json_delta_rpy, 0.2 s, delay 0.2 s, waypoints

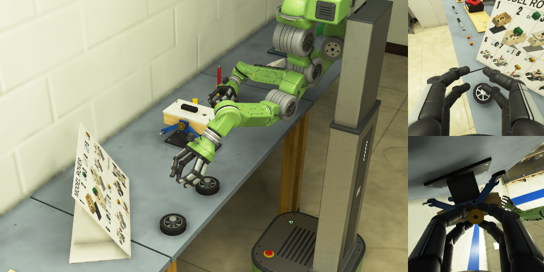R 442 99 124, -1 98 -21, -95 5 30, 7, tips 19 -12 146, 18 11 146, -18 10 146, -18 -12 146. L 220 720 218, 27 72 -64, 94 -34 0, 22, tips 18 19 147, 18 -19 146, -18 -19 147, -18 20 146. Base. Camera -595 1952 1293, 43 -73 -53, -86 -51 0

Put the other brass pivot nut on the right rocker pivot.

{"right": {"position": {"x": 30.0, "y": 10.2, "z": 1.5}, "rotation": {"roll": 12.4, "pitch": -2.0, "yaw": -0.4}, "grip": 0.00, "thumb": {"thumb_x": -0.1, "thumb_y": 3.4, "thumb_z": -1.1}, "index": {"index_x": 0.0, "index_y": -5.0, "index_z": -2.0}, "middle": {"middle_x": 0.0, "middle_y": -4.2, "middle_z": -1.0}, "ring": {"ring_x": 0.0, "ring_y": 5.0, "ring_z": -2.0}}, "left": {"ring": {"ring_x": 0.0, "ring_y": 0.9, "ring_z": 0.1}}, "base": {"forward": -0.3, "left": -0.9, "turn_left": 0.0}}
